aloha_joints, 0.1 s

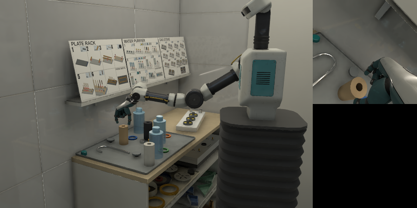R joints 50 -5 48 -14 -63 17, 696 -203 139, 0 0 -100, 98 -21 0, 41, tips 15 9 125, 15 85 126, 6 44 74, -10 41 66, -21 39 59. Torso joints 425. Base. Camera 181 1402 654, 19 -95 -24, -98 -20 0
[0.881, -0.087, 0.842, -0.238, -1.100, 0.302, 0.42, 0.015, 0.009, 0.125, 0.015, 0.085, 0.126, 0.006, 0.044, 0.074, -0.010, 0.041, 0.066, -0.021, 0.039, 0.059, 0.425, 0.000, 0.000, 0.000]

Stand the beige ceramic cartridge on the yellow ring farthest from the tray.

[0.882, -0.086, 0.831, -0.238, -1.090, 0.304, 0.43, 0.015, 0.008, 0.125, 0.015, 0.085, 0.126, 0.006, 0.044, 0.073, -0.010, 0.041, 0.065, -0.021, 0.039, 0.059, 0.425, 0.000, 0.000, 0.000]
